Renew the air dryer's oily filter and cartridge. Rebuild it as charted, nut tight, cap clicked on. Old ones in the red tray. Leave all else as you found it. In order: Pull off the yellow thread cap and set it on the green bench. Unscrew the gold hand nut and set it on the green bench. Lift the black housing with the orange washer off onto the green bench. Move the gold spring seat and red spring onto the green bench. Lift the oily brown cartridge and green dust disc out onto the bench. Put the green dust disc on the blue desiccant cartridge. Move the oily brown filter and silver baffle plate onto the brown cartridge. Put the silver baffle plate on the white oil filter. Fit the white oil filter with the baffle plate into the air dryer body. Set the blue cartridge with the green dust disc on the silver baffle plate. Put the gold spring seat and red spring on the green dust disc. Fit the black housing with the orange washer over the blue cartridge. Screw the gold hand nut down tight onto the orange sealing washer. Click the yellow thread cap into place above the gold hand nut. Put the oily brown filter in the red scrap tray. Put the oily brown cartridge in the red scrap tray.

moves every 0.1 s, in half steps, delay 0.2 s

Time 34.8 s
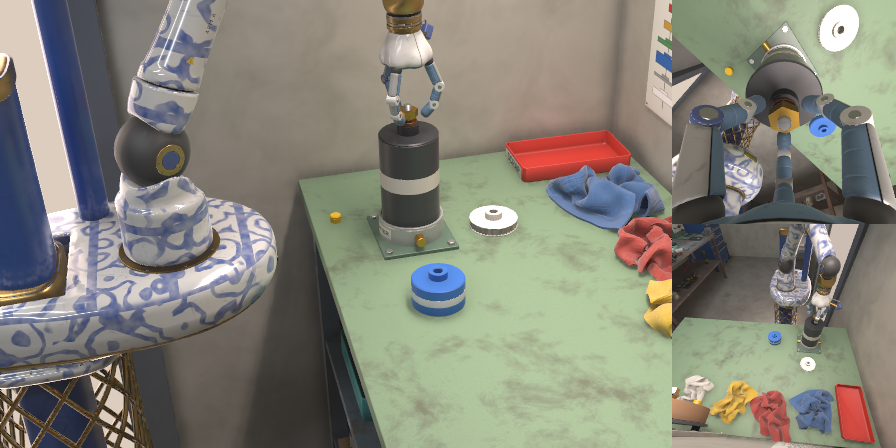C529 R522667645500600500544500410046t500469646i526515647m473516647e458575605

R500500500500610500500
R500500500500610500500
R500498500500592500500t500504500i496498500m504497500
R500498500500554500500t500510500i491495500m509495500
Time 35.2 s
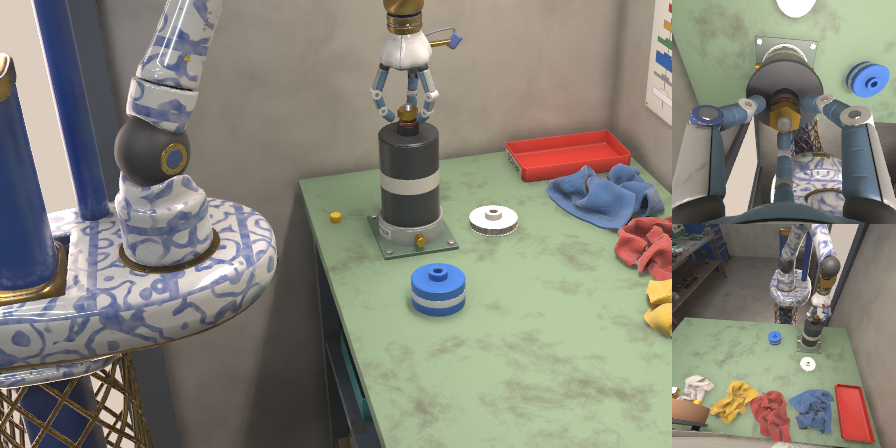C529 R523667645500600500473500404046t500469646i526515647m473516647e456575609

R501498498500522500500t500511500i490494500m510494500
Rt500501499i498499499m502499499
R500498500t500505498i492495497m508496497
R500498500500500500500t500510496i486492493m514492493
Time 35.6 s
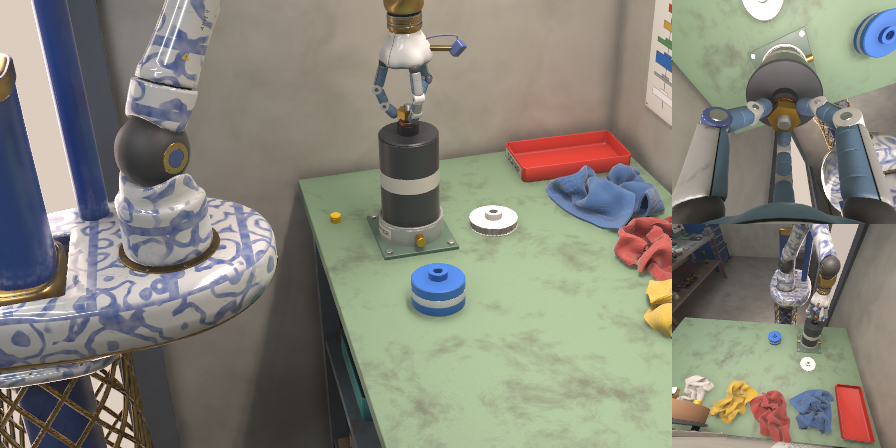C529 R523667645500600500433500426031t500477647i520512647m479512647e455575610

Rt500514495i482489491m518490491
R500498500500478500500
R500498500500434500500t500512494i482490490m518490490
R500498500500402500500i482489490
R500498500500390500500t500513494m519490490
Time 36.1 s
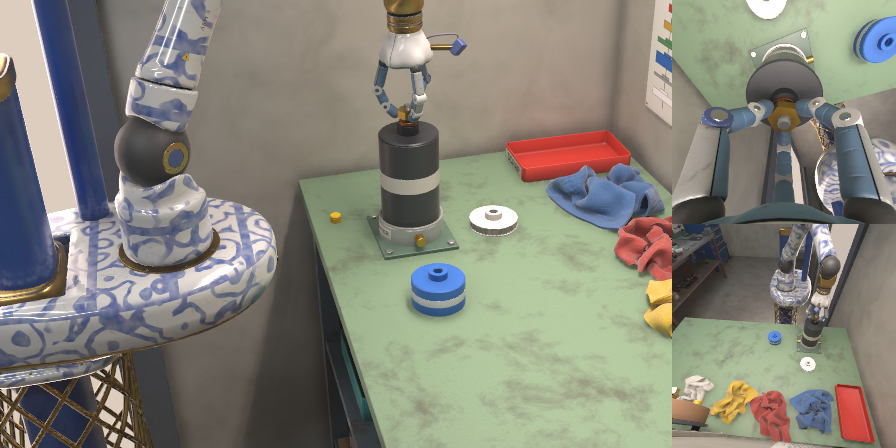C529 R523667645500600500443500418027t500479646i519511646m481511646e455575610

R500498500498388499500i482489489
R500498500500388497500
R500498500500388500500
R500498500500388500500
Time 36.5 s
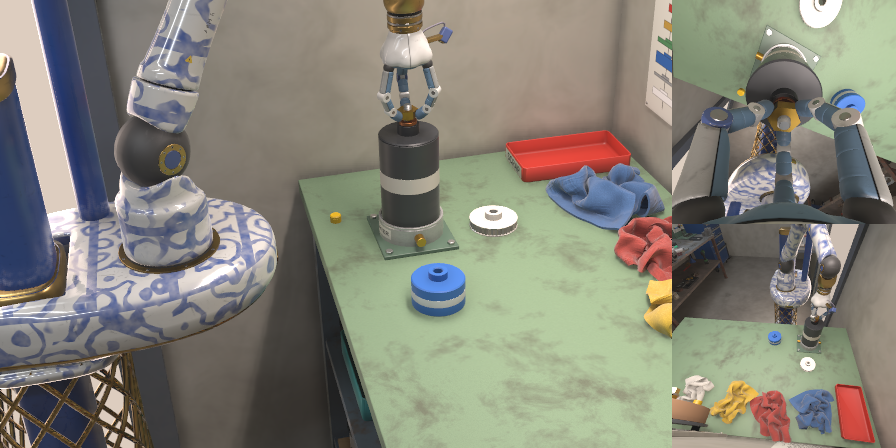C529 R523667645500600499511500401027t500479645i518511646m481511646e457575607

R500498500500390500500
R500498500500390500500
R500498500500388500500
R500498500500388500500
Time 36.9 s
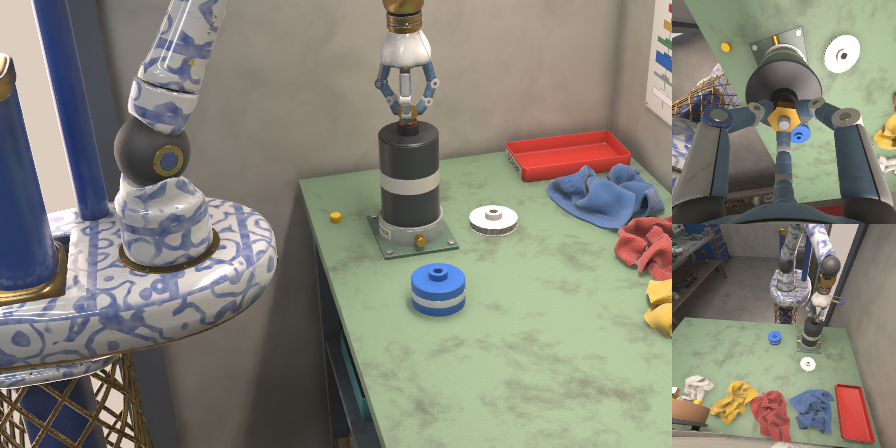C529 R523667645500600500581500441027t500479645i518511646m481510646e459575604

R500498500498388499500
R500498500500388497500
R500498500500388500500
R500500500500390500500
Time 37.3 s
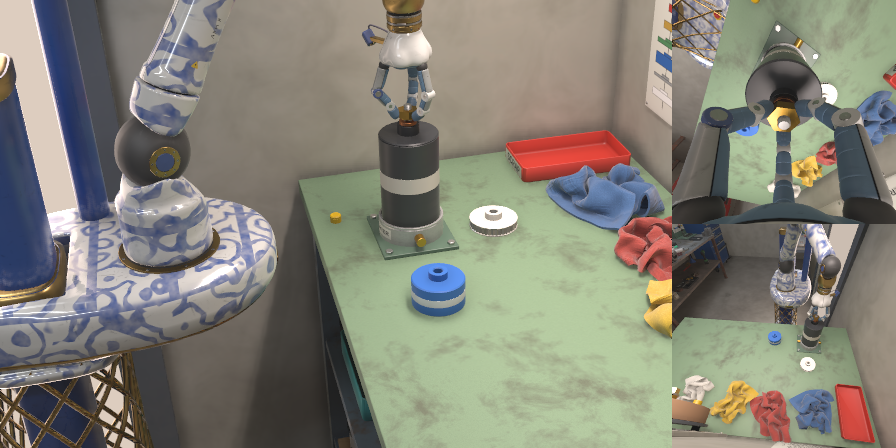C529 R522667645500600499598500521027t500479645i518511646m481510646e461575601

R500500500500390500500
R500498500500388500500
R500500500500388500500
R500500500500388500500
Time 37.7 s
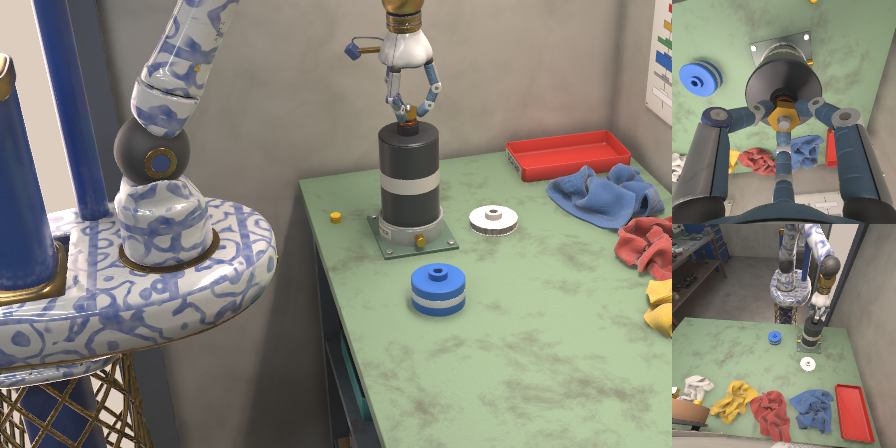C529 R522667645500600500541500591027t500479645i518511646m481510646e463575598

R500500500500388500500
R500500500498388499500
R500500500500388497500
R500500500500390500500
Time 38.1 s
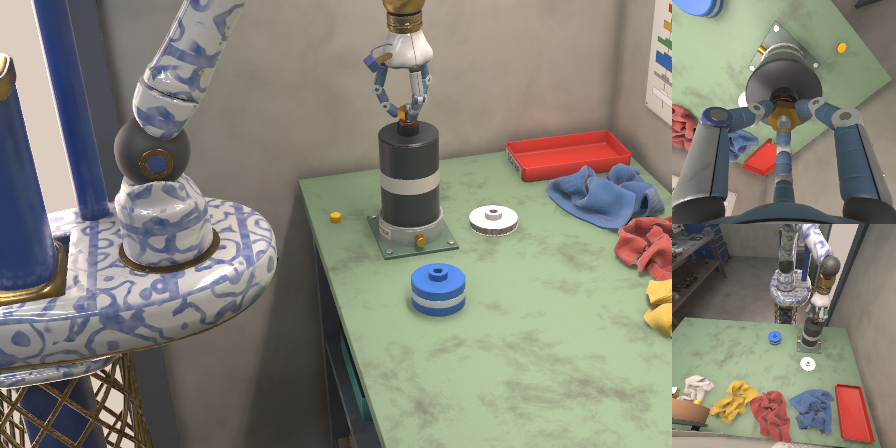C529 R522667645500600500469500595027t500479645i518511646m481510646e465575594

R500500500500390500500
R500500500500388500500
R500500500500388500500e522510476
R500500500500388500500
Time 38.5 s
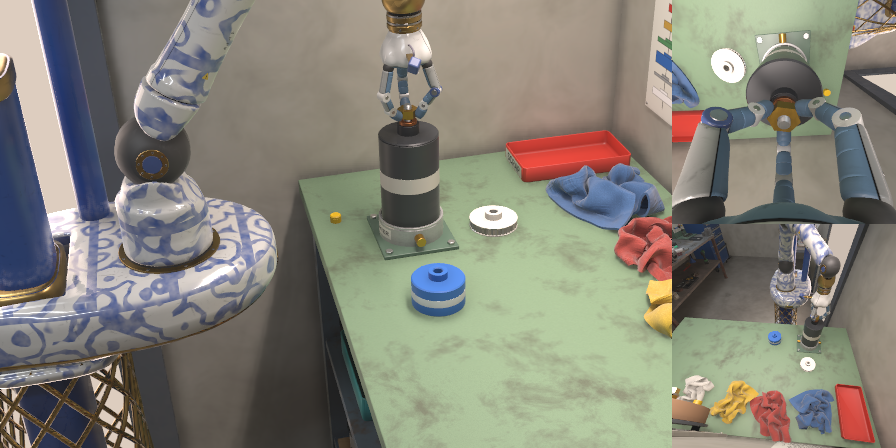C529 R522667645500600500405500531027t500479645i518511646m481511646e468576591

R500500500500388500500t500508497i489494495m511495495
R500500500498388499500t500501500i499499500m501499500
R500500500500410500500t500499500i501500500m499500500
R500500500500454500500t500498500i501500500m499501500
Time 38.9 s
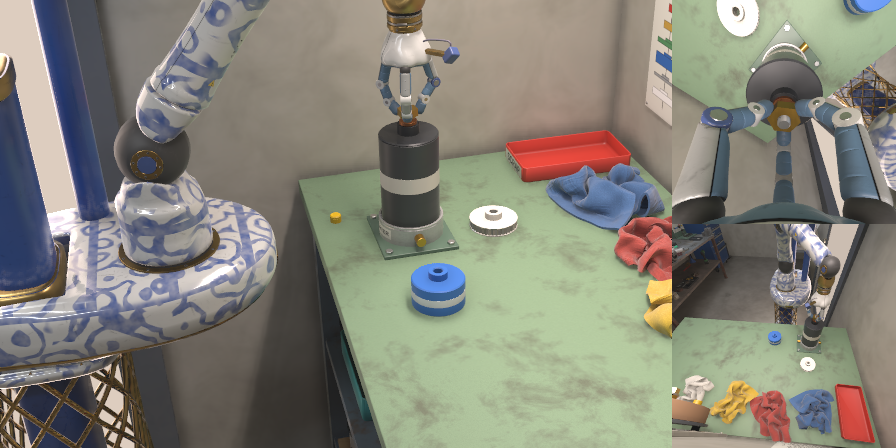C529 R523666645500600500409500459027t500479645i519511646m481511646e472579586

Rt500498500i501501500m499501500
Rt500498500i502501500m498502500
Rt500494500i506503500m494504500
R500500500500510500500i506503500
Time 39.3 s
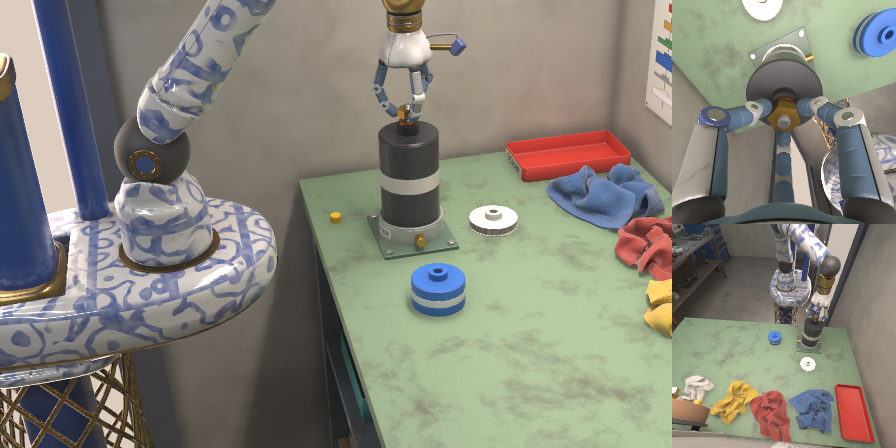C529 R522666645500600500433500426032t500476646i521512646m479512646e475580584

R500500500500550500500
R500500500502590501500t500498500
R500498500502608501500
R498500499500610500500
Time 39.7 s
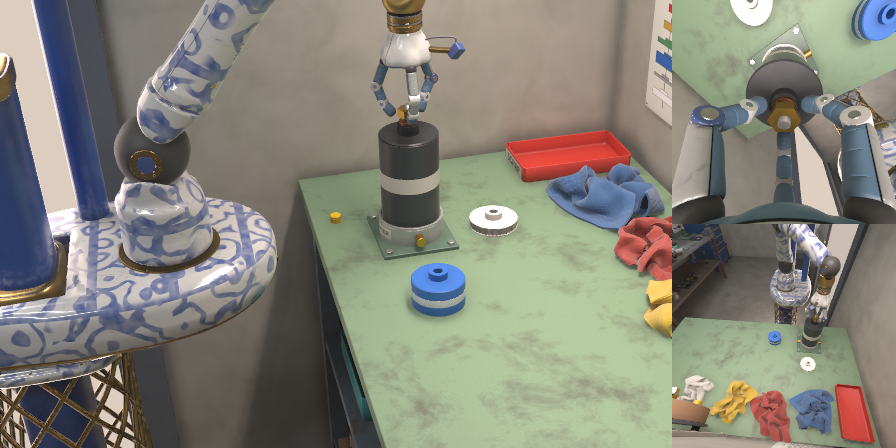C529 R523667645500600500422500437044t500471646i526515646m474515646e474579585

R500500500500610500500
R500498500500612500500t500499500
R500498500500612500500
R500500500502610501500
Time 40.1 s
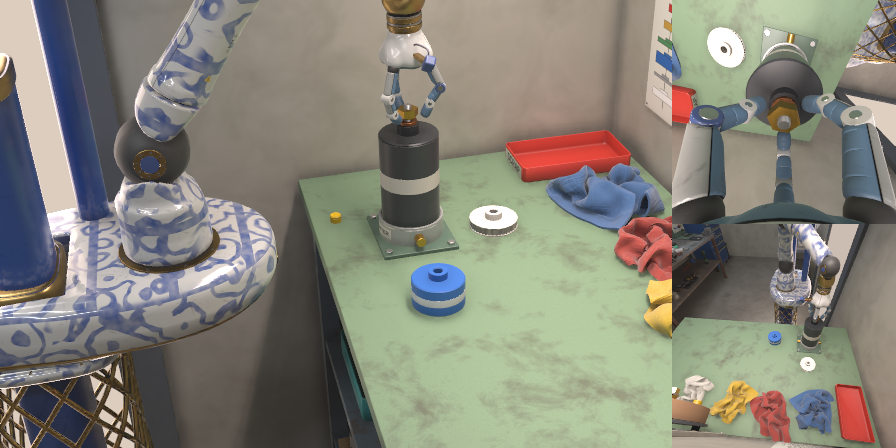C529 R522667645500600500401500514045t500470646i527516646m473515646e470577589

R500500500502610501500
R501498498500610500500
R500500500500610500500
R500500500502610501500
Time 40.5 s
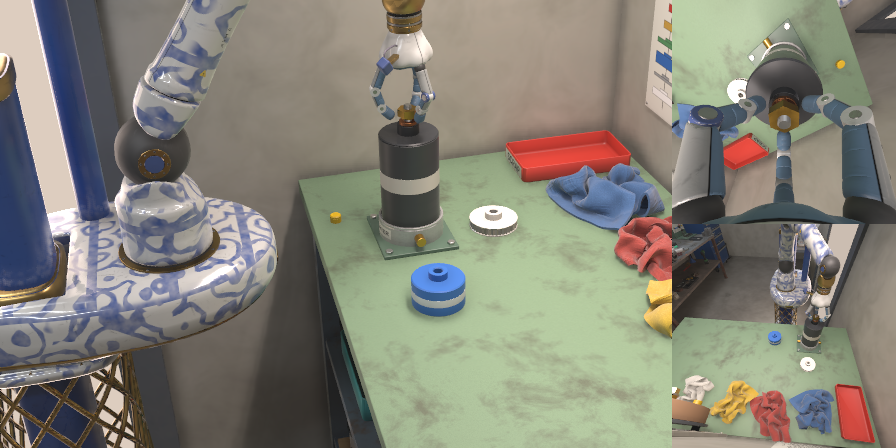C529 R523667645500600500453500588046t500469646i527516646m473515646e466576593

R500500500502610501500
R500498500500610503500
R500498500499610502500
R500500500500610500500
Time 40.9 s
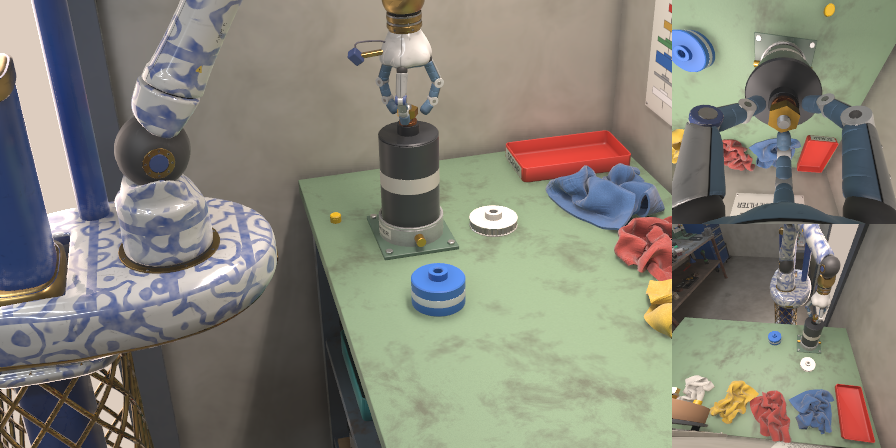C529 R523667645500600500523500597046t500469646i527516646m473515646e464575596

R498500499500610500500
R500500497502610501500
R501500498502610501500
R500500500500610500500
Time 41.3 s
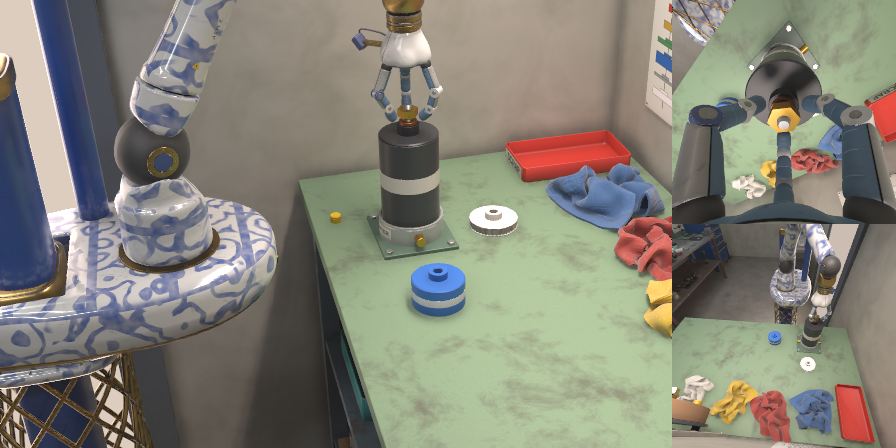C529 R522666645500600500587500549046t500469646i527516646m473515646e462575600

R499500502500610500500
R500500500500610500500
R500500500500612500500
R500500500500612500500
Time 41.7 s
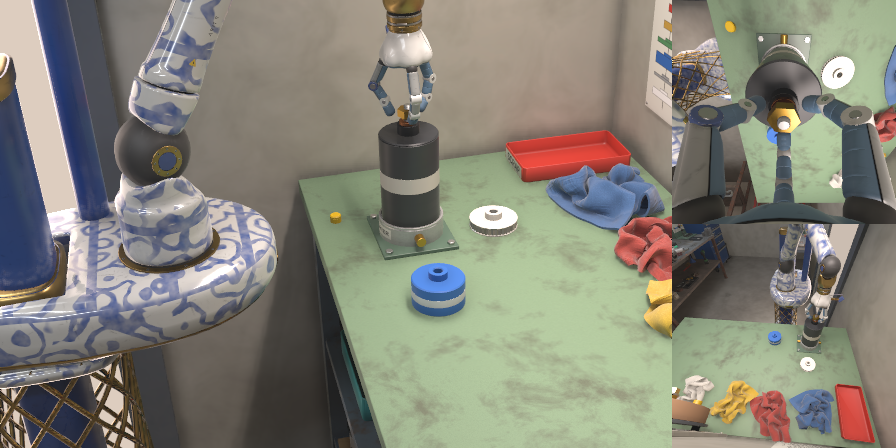C529 R523667645500600500595500468046t500469646i527516646m473515646e460574603

R500500500502610501500
R500500500502610501500
R498498499500610500500
R498498499500610500500
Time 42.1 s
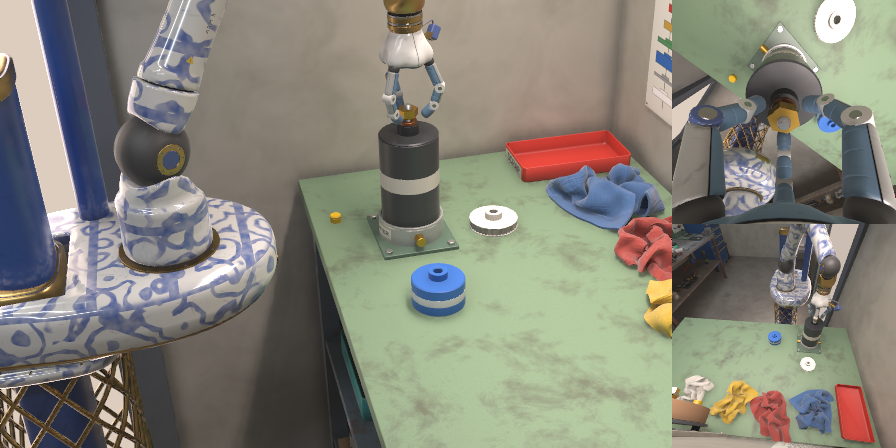C529 R523667645500600500540500408046t500469646i527516646m473515646e458575606

R500500500500610500500
R500500500500600500500t500502500i498499500m502499500
R500498500500566500500t500507500i493496500m507496500
R500496500500530500500t500510500i490494500m510495500
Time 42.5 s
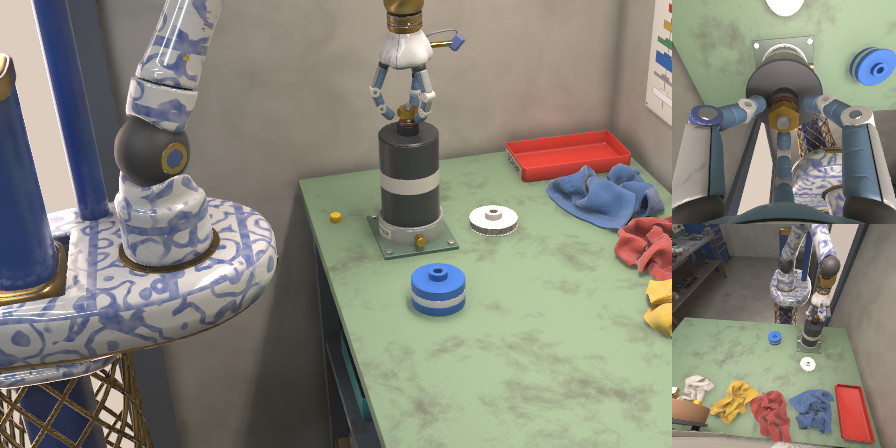C529 R523667645500600500451500413046t500469646i527516646m473515646e456575609

R500498500500510500500t500510501i491494500m510495500
Rt500501500i497498499m503498499
R500500500t500505497i491495495m509495495
Rt500511494i483491491m516491491
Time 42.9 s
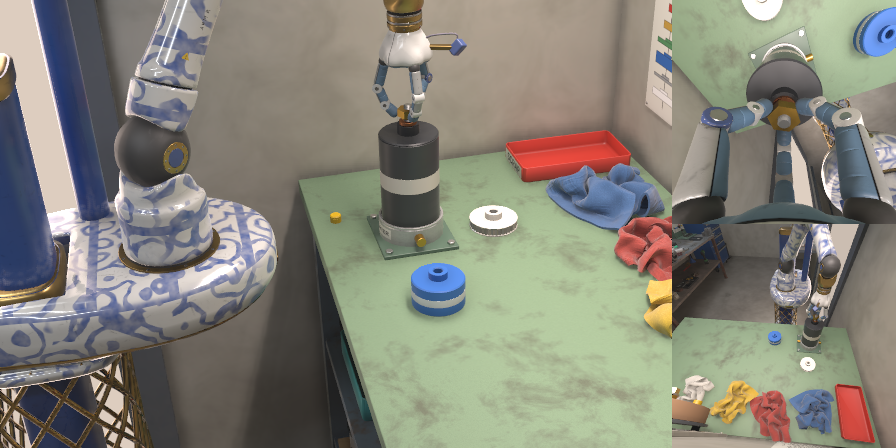C529 R523666645500600500433500426030t500477647i520511647m480512647e455575610

R500500500500488500500t500515493i481489489m519489489
R500498500500450500500t500513494m518490490
R500498500500414500500
R500498500500398500500
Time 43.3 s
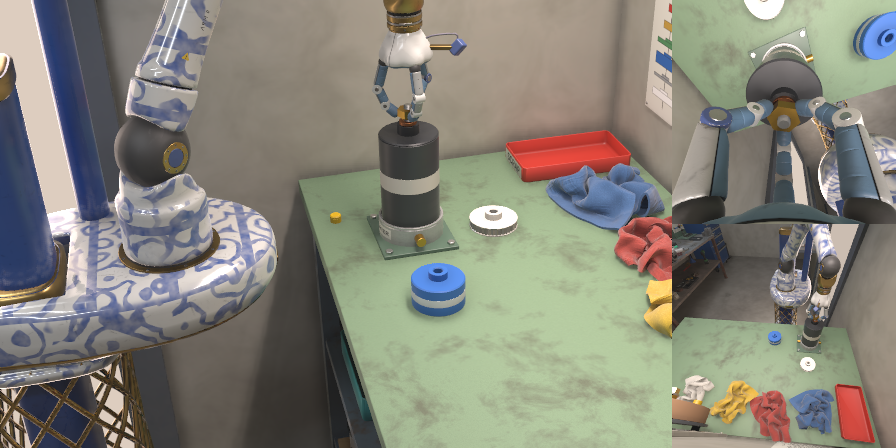C529 R522666645500600500439500421027t500478645i519511646m481511645e455575610

R500498500501394498500
R500498500501394498500
R500498500498394499500
R500498500498394499500
